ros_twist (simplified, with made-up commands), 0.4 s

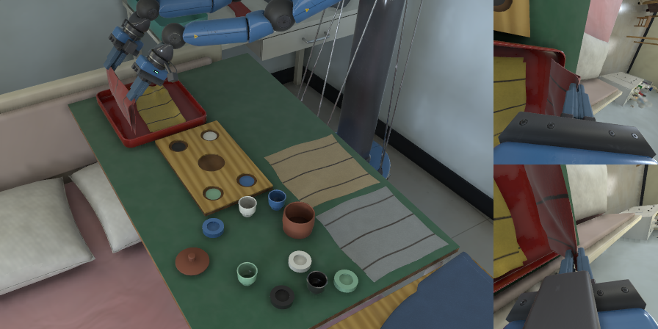R 840 -178 152, 68 3 -73, 73 3 68, 11. L 833 19 153, 68 2 -73, 73 3 68, 2. Base. Camera 1183 1352 1097, -36 -64 -67, -88 48 2

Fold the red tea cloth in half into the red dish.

right_twist: {linear: {x: -0.003, y: -0.001, z: -0.021}, angular: {x: 0.00, y: 0.00, z: 0.00}}
right_gripper: {position: 0.006}
left_twist: {linear: {x: -0.004, y: 0.000, z: -0.021}, angular: {x: 0.00, y: 0.00, z: 0.00}}
left_gripper: {position: 0.001}
cmd_vel: {linear: {x: 0.000, y: 0.000}, angular: {z: 0.000}}
